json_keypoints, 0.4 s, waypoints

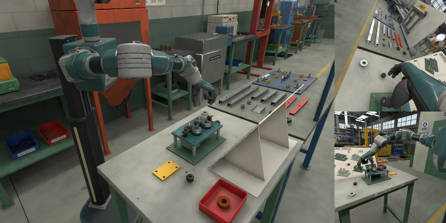R 552 47 142, -2 0 -100, 85 52 -1, 63, tips 15 8 125, 24 85 126, 6 85 125, -10 40 66, -21 40 59. Base. Camera 584 -860 566, -20 86 -46, 98 21 -3
{"arm": {"points": [554.8, 46.7, 261.5, 517.2, 25.6, 142.1, 587.8, 68.8, 140.9], "thumb": [15.3, 7.6, 124.5], "index": [24.2, 85.3, 125.5], "middle": [6.1, 85.4, 125.3], "ring": [-10.1, 40.3, 66.2], "little": [-21.1, 39.7, 59.1]}, "base": [0.0, 0.0, 0.000]}

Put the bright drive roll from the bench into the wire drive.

{"arm": {"points": [559.9, 192.9, 174.7, 521.3, 173.1, 55.3, 594.3, 213.4, 54.2], "thumb": [15.5, 7.1, 124.5], "index": [24.2, 85.5, 125.5], "middle": [6.0, 86.3, 125.3], "ring": [-10.1, 40.4, 65.9], "little": [-20.8, 39.6, 59.1]}}
